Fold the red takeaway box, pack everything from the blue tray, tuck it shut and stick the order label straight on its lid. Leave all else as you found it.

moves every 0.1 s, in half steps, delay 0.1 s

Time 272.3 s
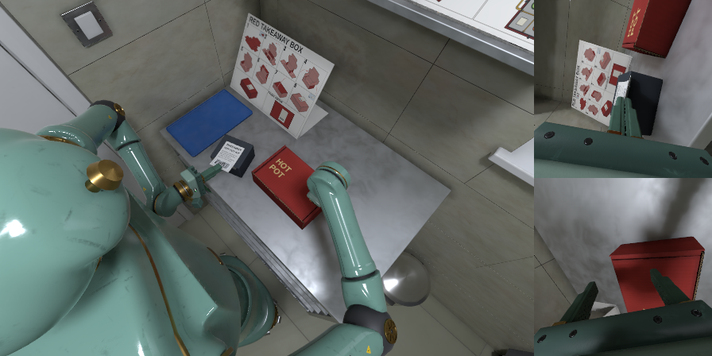C563 R531676329517592536432537437086e536642241 L446685358572516567493598484000e374634369

L501426493
L525434486500504500500
L561456473500510500500
L592480463502516499500
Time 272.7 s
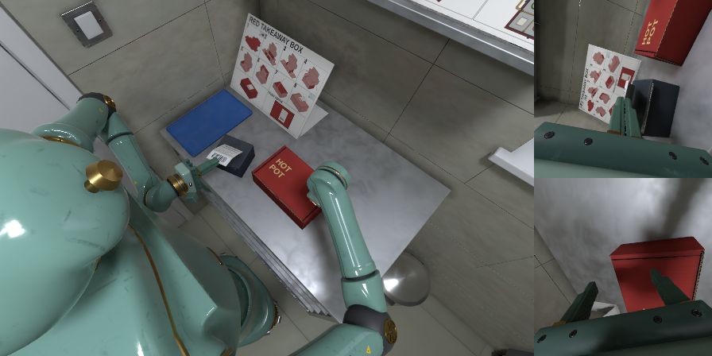C563 R531676329518592536432537437086e536642241 L447672356573517567492598484000e371629371

L604492456502520499500
L606496455500520500500
L604498456500520500500e590512498
L604500456500520500500e594504496
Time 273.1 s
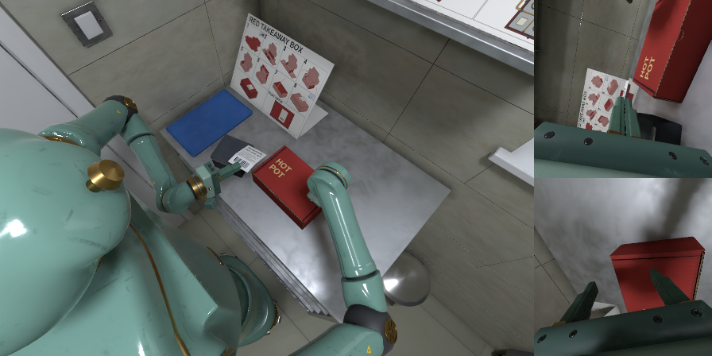C563 R531676329518592536432537437086e536642241 L468670348580516557490598486000e386634371

L604500456500520500500e593500494
L604500456498520501500e590498489
L604498456498518501500e587492488
L591506461500516500500e578492484
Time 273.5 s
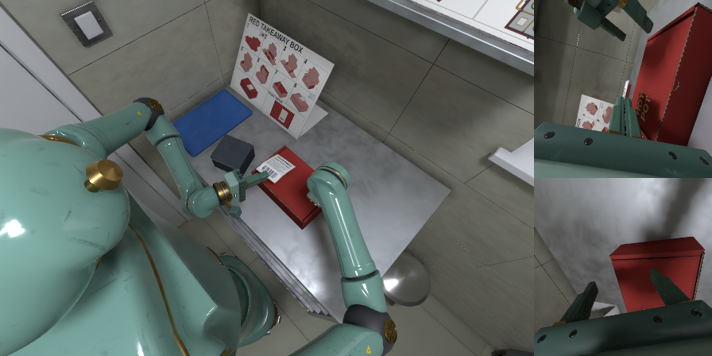C563 R531676329517592535432537437086e536642241 L490670339587516546489598487000e405634370

L564522471500512500500
L537526484500508500500
hold
L502506499
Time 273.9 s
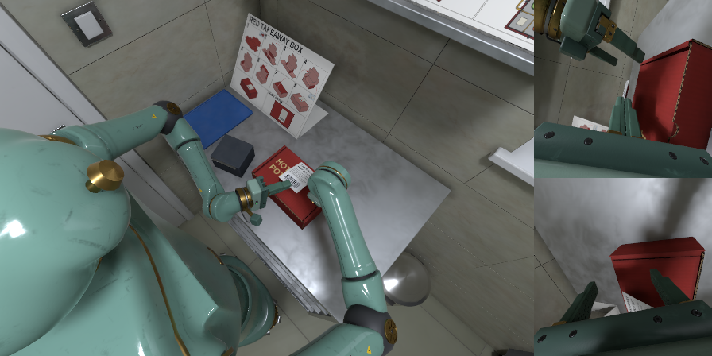C563 R531676329517592536432537437086e536642241 L504673333591516538488599488000e418634367

hold
hold
R487502518500500500460 L499510498
R477504538500500500460 L499520498
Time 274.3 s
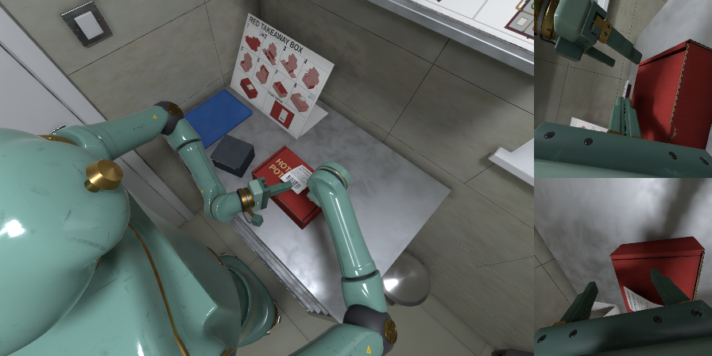C563 R531676329517592536432537437086e536642241 L505674333591516538488599488000e418635366

R471506550500500500460 L497524499
R473506549500500500460 L497524499
R473504547500500500465 L496524497
R472506545 L495524496
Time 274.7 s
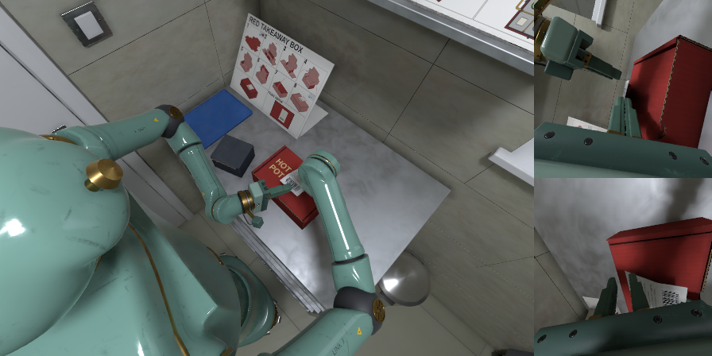C563 R526677339517592535432537437005e532641250 L505678333591516538488599488000e418637365

R477514540 L494524494
R482524530 L495522496e505506493
R491532516 L496514497
R496536505 L499504498
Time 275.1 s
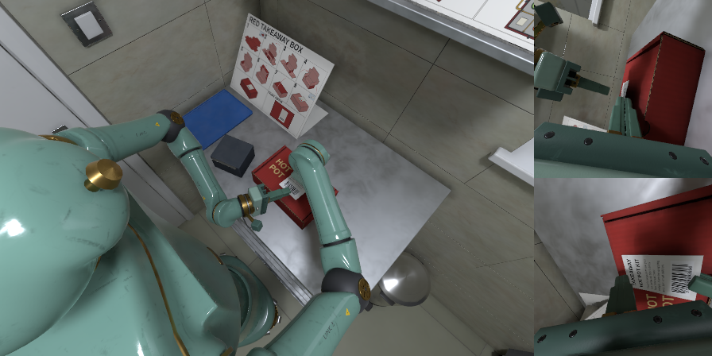C563 R521679346517592535432537437000e527641258 L504683332591516538488599488000e418639363

R500532500
R499524498
R499518498
R500514500
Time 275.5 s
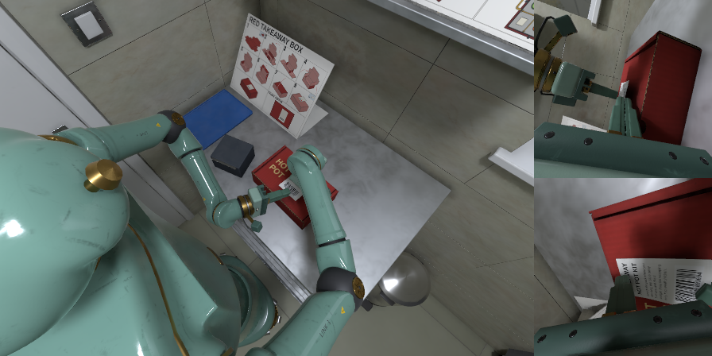C563 R521686348517592535432537437000e525643257 L504684332591516538488598488000e419639363

hold
hold
L499500498500500500512
R502506499
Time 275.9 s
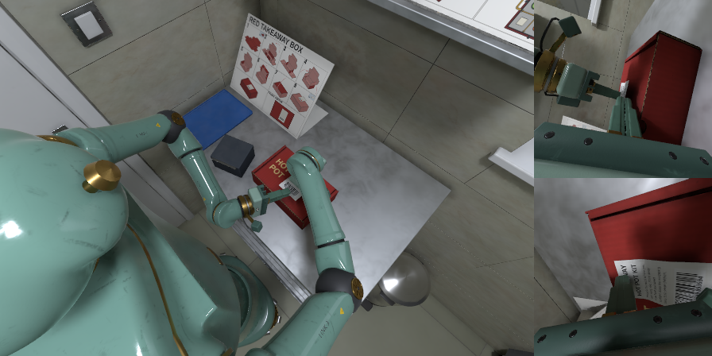C563 R520688348518592535432537437000e524643257 L504684332591516538487598488000e419639363

hold
hold
L497498499
L492496493
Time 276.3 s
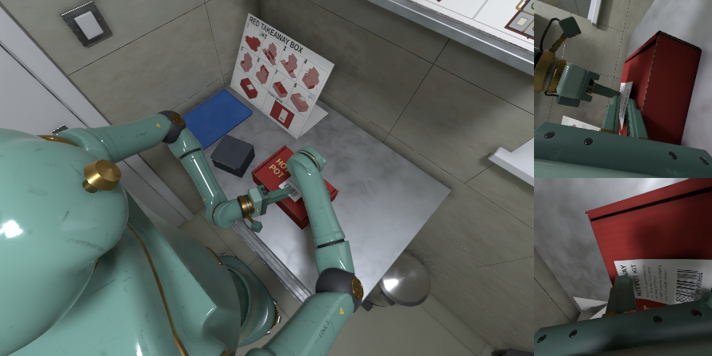C563 R520688348517592536432537437000e524643257 L504684332591516538488599488012e419639363

L482492485
L477492479
L472496474
L466502468498500501500
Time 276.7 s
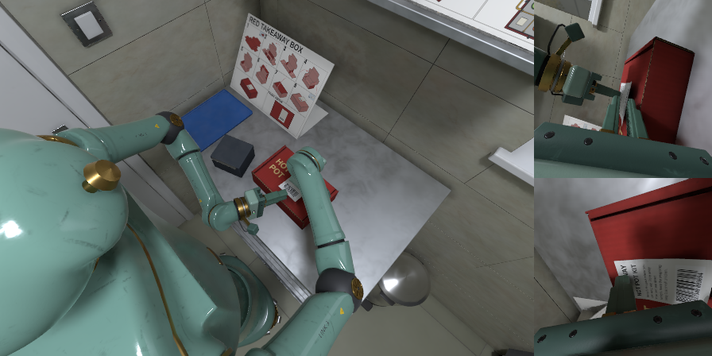C563 R520688348517592536432537437000e524643257 L500683329591516538487598488012e417641362

L464510467497500504500e487520489
L473526476496500505500e493518488
L486542487494500506500e499516487
L498546496494500506500
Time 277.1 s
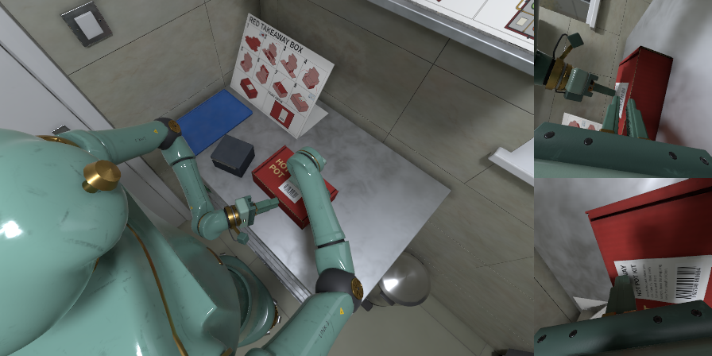C563 R520688348518592536432537437000e524643257 L494685323591519537485598486012e414645360

L507538505496500505500
L513526511
L514514513
L510504510
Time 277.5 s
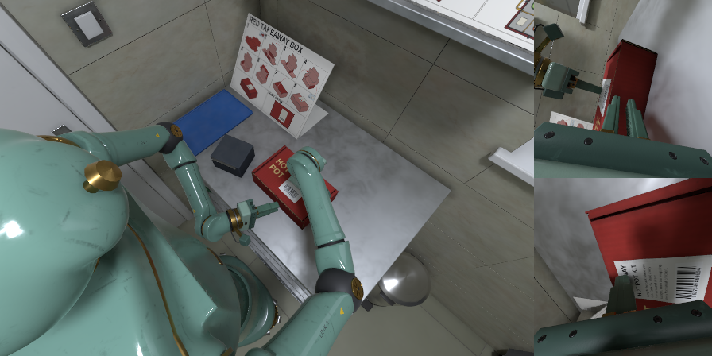C563 R520688348517592536432537437000e524643257 L494693323590523537483597483012e415646358

hold
hold
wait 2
R498506496
R490506490
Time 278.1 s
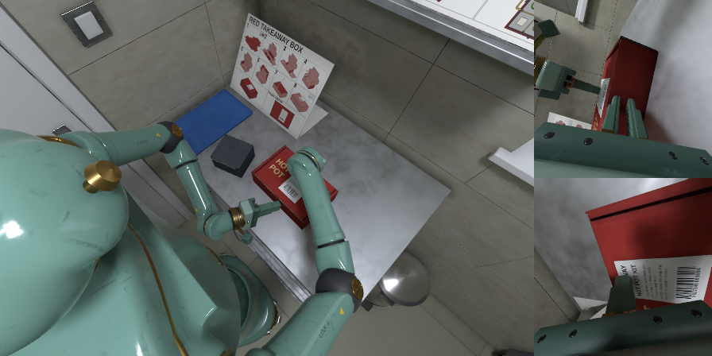C563 R521688348517592536432537437000e524643257 L496694325590523537482597483012e415646359

R479506479
R470508471
R467508470
R468508472
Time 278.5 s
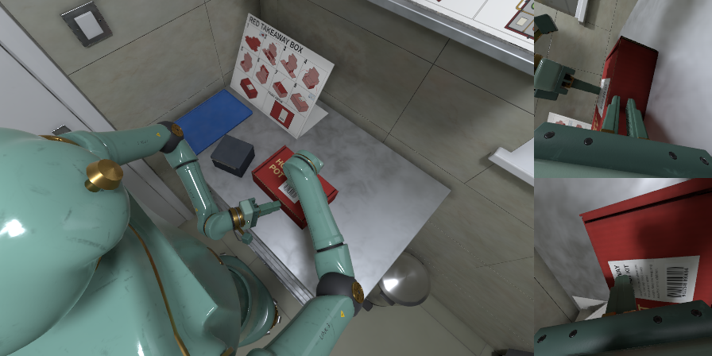C563 R518688345518591536432538437000e525645255 L496694325590523537482597483012e415646359

R471508473
R471506473498500501500
R470508471
R468508472
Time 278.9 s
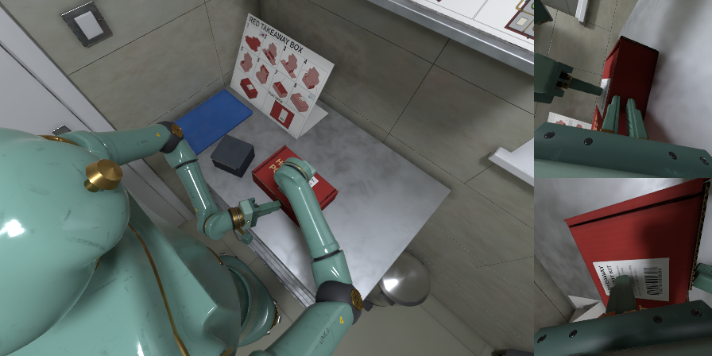C563 R512688340518591536432539437000e524648251 L496694325590523537482597483012e415646359

R468506472
R468508472
R471506473
R470506471
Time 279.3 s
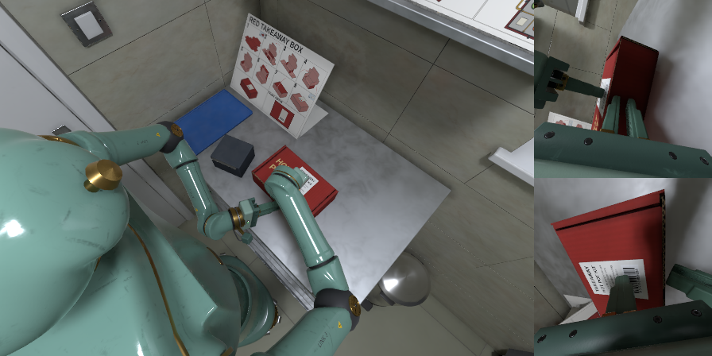C563 R507688335519591536432539437000e524650248 L496694325590523537482597483012e415646359

R471506473
R480506481
hold
hold
